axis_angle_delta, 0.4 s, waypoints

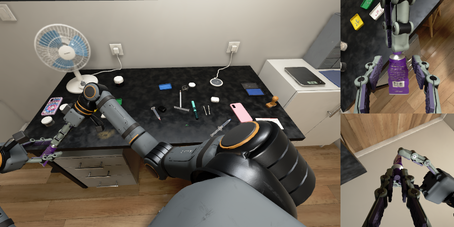R 613 -6 940, 19 79 -58, -65 55 53, 12. L 621 33 913, 23 -64 -74, -95 1 -30, 56. Camera 108 -59 1415, 45 -50 -74, -74 -67 0

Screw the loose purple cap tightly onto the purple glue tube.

right position: 0.0 0.0 0.0; gripper: 0.9
left position: 0.0 -0.1 0.0; rotation: -0.03 -0.91 0.42 0.3; gripper: 3.0
